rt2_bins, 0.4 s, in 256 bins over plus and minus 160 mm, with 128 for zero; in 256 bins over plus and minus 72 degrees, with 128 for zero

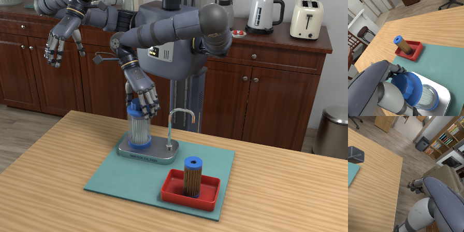R 509 -103 310, 0 0 -100, 100 0 0, 96, tips 15 -12 123, 21 106 124, 4 106 125, -13 107 122, -28 104 102. L 463 144 173, 1 0 -100, -27 -96 0, 94, tips 15 7 124, 21 -101 126, 4 -102 125, -13 -102 122, -28 -101 104. Camera 1268 780 760, -73 -45 -51, -54 84 3

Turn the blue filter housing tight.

0 128 128 128 128 128 128 0 128 128 128 128 128 128 128 128 128 128 128 128 128 128 128 128 128 128 128 128 128 21 128 125 128 128 130 128 128 132 128 128 131 128 128 131 130
